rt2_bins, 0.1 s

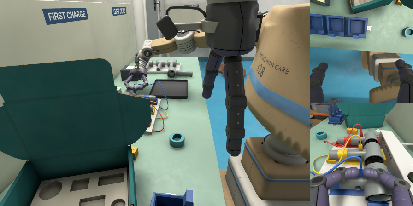R 543 -290 84, 11 91 -41, 99 -12 2, 6, tips 0 -12 131, 0 10 132. L 318 240 273, 0 0 -100, 0 -100 0, 126, tips 0 75 146, 0 -74 147. Base. Camera 397 482 419, 6 -88 -47, -100 -4 -5

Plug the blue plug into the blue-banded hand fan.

0 128 128 128 128 128 128 255 128 128 128 128 128 128 128 128 128 128 128 128 0 128 128 128 128 128 128 128 128 128
